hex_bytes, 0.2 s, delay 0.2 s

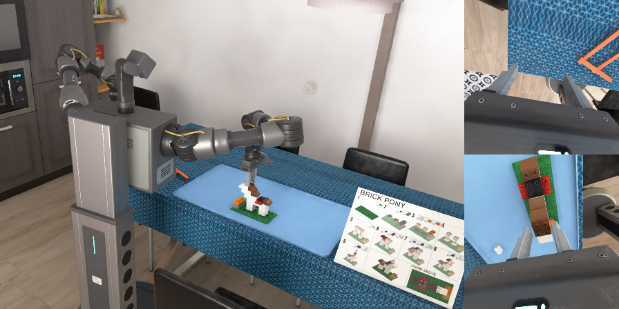R 138 873 1659, 0 100 0, -55 0 -84, 38. L -527 838 2053, 0 100 0, 83 0 -55, 85. Base. Camera 1025, 3 41 91, 100 -7 0

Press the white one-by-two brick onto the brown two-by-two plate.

7B276278F8017FD6CFA898008008008008008003A3800800800
